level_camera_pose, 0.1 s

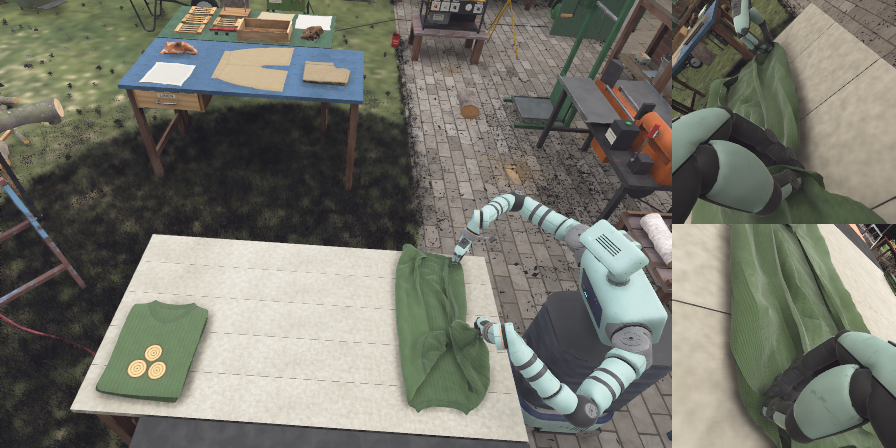R 559 1350 1078, 0 100 1, -74 1 -67, 0, tips 15 37 102, 18 46 104, 7 46 104. L 546 1290 708, 0 100 0, 16 0 -99, 0, tips 15 -41 101, 19 -48 105, 7 -46 104. Base. Camera 1372, 3 73 68, 100 -4 0
R640837519500600501426501433000t500500500i500500500m500500500 L636822427500600500516500401000t500500500i500500500m500500500 B500500500

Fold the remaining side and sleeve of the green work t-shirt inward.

R640837520t503532479i497476486m497488494 L638822427500600500517500401000t503473481i496526485m497511494
